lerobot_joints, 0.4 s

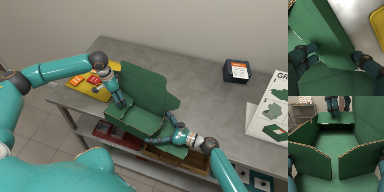R joints 28 47 -35 97 131 -44 2, 430 -67 903, 15 98 -15, 99 -15 4, 126, tips 0 -81 142, 12 78 143, -12 77 144. L joints 71 52 -55 99 84 -84 -76, 485 131 937, 6 -22 -97, 70 70 -11, 62, tips 0 40 146, 12 -40 147, -12 -39 146. Torso joints 484. Base. Camera 25 -158 1633, 58 21 -79, 34 -94 0
{"right_j1.pos": 28.0, "right_j2.pos": 47.4, "right_j3.pos": -34.9, "right_j4.pos": 97.4, "right_j5.pos": 131.2, "right_j6.pos": -44.4, "right_j7.pos": 1.9, "right_grip.pos": 100, "right_thumb_x.pos": 0.0, "right_thumb_y.pos": -81.2, "right_thumb_z.pos": 141.6, "right_index_x.pos": 11.5, "right_index_y.pos": 77.5, "right_index_z.pos": 143.4, "right_middle_x.pos": -11.5, "right_middle_y.pos": 77.4, "right_middle_z.pos": 144.1, "left_j1.pos": 71.4, "left_j2.pos": 52.3, "left_j3.pos": -54.7, "left_j4.pos": 98.9, "left_j5.pos": 83.9, "left_j6.pos": -84.2, "left_j7.pos": -76.1, "left_grip.pos": 49, "left_thumb_x.pos": 0.0, "left_thumb_y.pos": 39.8, "left_thumb_z.pos": 145.6, "left_index_x.pos": 11.5, "left_index_y.pos": -39.8, "left_index_z.pos": 146.9, "left_middle_x.pos": -11.5, "left_middle_y.pos": -39.4, "left_middle_z.pos": 146.5, "t1.pos": 483.7, "forward.pos": 0.0, "left.pos": 0.0, "turn_left.pos": 0.0}

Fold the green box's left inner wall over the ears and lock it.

{"right_j1.pos": 28.0, "right_j2.pos": 47.5, "right_j3.pos": -34.9, "right_j4.pos": 97.5, "right_j5.pos": 131.2, "right_j6.pos": -44.3, "right_j7.pos": 2.0, "right_grip.pos": 100, "right_thumb_x.pos": 0.0, "right_thumb_y.pos": -56.9, "right_thumb_z.pos": 149.6, "right_index_x.pos": 11.5, "right_index_y.pos": 60.4, "right_index_z.pos": 149.4, "right_middle_x.pos": -11.5, "right_middle_y.pos": 56.3, "right_middle_z.pos": 151.2, "left_j1.pos": 68.5, "left_j2.pos": 56.6, "left_j3.pos": -55.6, "left_j4.pos": 111.7, "left_j5.pos": 70.7, "left_j6.pos": -78.6, "left_j7.pos": -70.0, "left_grip.pos": 49, "left_thumb_x.pos": 0.0, "left_thumb_y.pos": 40.0, "left_thumb_z.pos": 145.6, "left_index_x.pos": 11.5, "left_index_y.pos": -36.9, "left_index_z.pos": 145.9, "left_middle_x.pos": -11.5, "left_middle_y.pos": -38.7, "left_middle_z.pos": 146.5, "t1.pos": 483.6, "forward.pos": 0.0, "left.pos": -0.2, "turn_left.pos": 0.0}
